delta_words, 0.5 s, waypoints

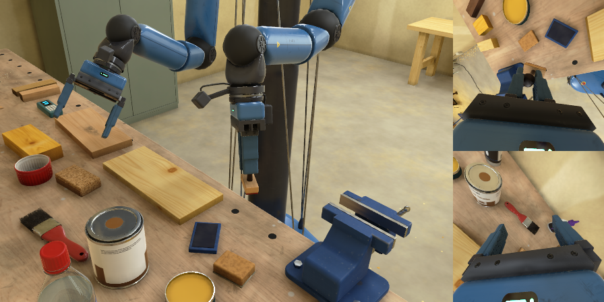R -304 393 797, -33 69 -65, -85 -51 -11, 94. L 43 428 682, 5 95 -32, -14 33 94, 23. Camera 633, 0 50 86, 100 0 0

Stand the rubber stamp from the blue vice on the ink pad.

R left 1 down 3 L left 94 down 23 away 21 cw 14 close 10
